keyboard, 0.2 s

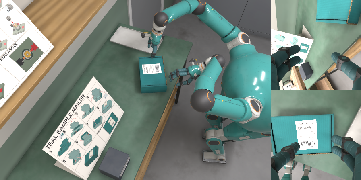R 59 1000 969, -17 98 5, -5 -6 100, 60, tips 0 -40 146, 12 37 147, -12 38 146. L 175 1009 751, -82 57 -5, 57 82 4, 59, tips 0 39 146, 12 -37 147, -12 -38 146. Base. Camera 1199, -3 82 57, 100 4 0

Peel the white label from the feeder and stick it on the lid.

esc
